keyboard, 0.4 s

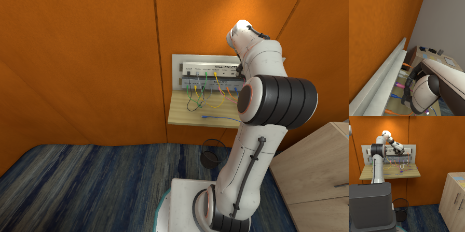R 423 377 650, 5 96 28, 98 0 -18, 0, tips 24 57 155, 27 77 157, 10 64 90, -14 61 80, -31 59 73. Base. Camera 1418, 0 74 67, 100 0 0

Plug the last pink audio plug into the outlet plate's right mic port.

> r1 w7 thumb 1 2 -2 index 0 -3 -2 middle 0 -1 2 ring 0 0 1 little 0 0 1
